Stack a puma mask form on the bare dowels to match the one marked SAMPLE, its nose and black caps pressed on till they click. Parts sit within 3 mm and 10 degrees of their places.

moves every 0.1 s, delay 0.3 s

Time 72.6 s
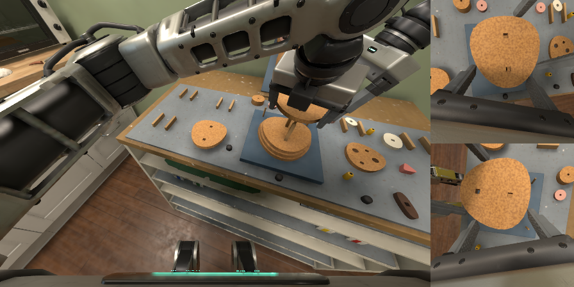C550 R559556326458591501502500600092e620522265 L541556316526590534580500440095e459529307 E500550

R495509497 L504509501
R496509497 L504509501
R495509497 L504508501
R495509497 L503508501
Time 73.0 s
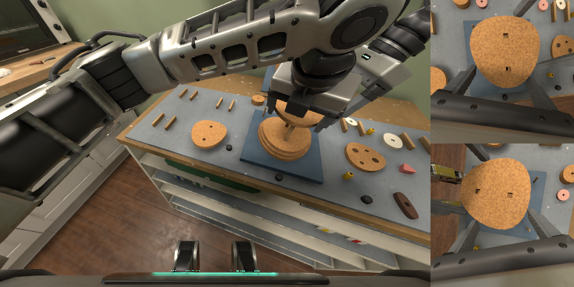C550 R559559326458591500501500600092e620523265 L541559316526590534580500440094e459531307 E500550

R495509497 L503508500
R495510496 L504509500
R495510497 L504509501
R495510497 L504508501
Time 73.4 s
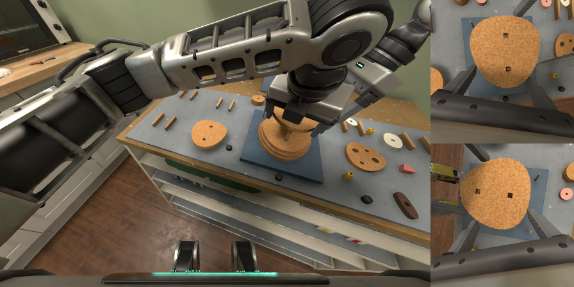C550 R559563326458591500501500600092e620524265 L541563316526590534580500440094e458534307 E500550

R495510497 L503509501
R495515497 L504514501
R495520497 L504519501
R495521497 L504521501
